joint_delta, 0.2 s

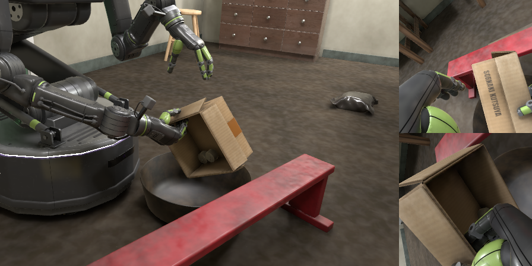R joints 6 8 -25 72 91 -39 39, 433 43 325, 1 99 14, 71 9 -70, 12, tips 15 25 124, 21 53 126, 3 51 125, -12 48 121, -27 48 108. L joints 8 5 -25 126 -7 -97 23, 411 108 443, 0 0 -100, -100 0 0, 96, tips 15 12 123, 21 -106 124, 4 -106 125, -13 -107 122, -28 -104 102. Torso joints 17. Camera 849 -821 690, -35 85 -39, 91 41 6

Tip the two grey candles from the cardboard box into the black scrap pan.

R486435575408628454317488t500537485i498475488m501493496r501497499 L500500500500500499500500
